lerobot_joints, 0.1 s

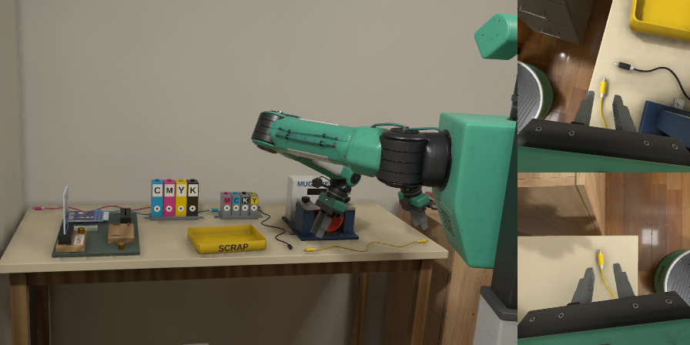R joints 92 -9 -124 54 -87 78 -52, 702 32 72, 17 -36 -92, -90 -44 1, 31. L joints 91 50 -115 97 80 -89 161, 558 389 65, -16 38 -91, 93 37 -1, 30. Torso joints 652. Base. Camera -1170 514 637, 97 4 -22, 6 -100 6
{"right_j1.pos": 92.4, "right_j2.pos": -9.3, "right_j3.pos": -123.5, "right_j4.pos": 53.9, "right_j5.pos": -87.1, "right_j6.pos": 78.3, "right_j7.pos": -52.4, "right_grip.pos": 28, "left_j1.pos": 91.4, "left_j2.pos": 49.6, "left_j3.pos": -115.3, "left_j4.pos": 96.9, "left_j5.pos": 79.6, "left_j6.pos": -88.9, "left_j7.pos": 161.2, "left_grip.pos": 28, "t1.pos": 651.6, "forward.pos": 0.0, "left.pos": 0.0, "turn_left.pos": 0.0}

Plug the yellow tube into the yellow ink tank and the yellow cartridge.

{"right_j1.pos": 89.7, "right_j2.pos": -10.9, "right_j3.pos": -121.9, "right_j4.pos": 48.5, "right_j5.pos": -89.6, "right_j6.pos": 80.9, "right_j7.pos": -52.6, "right_grip.pos": 28, "left_j1.pos": 91.2, "left_j2.pos": 49.3, "left_j3.pos": -115.2, "left_j4.pos": 96.4, "left_j5.pos": 79.7, "left_j6.pos": -89.0, "left_j7.pos": 161.8, "left_grip.pos": 28, "t1.pos": 647.1, "forward.pos": 0.0, "left.pos": 0.0, "turn_left.pos": 0.0}
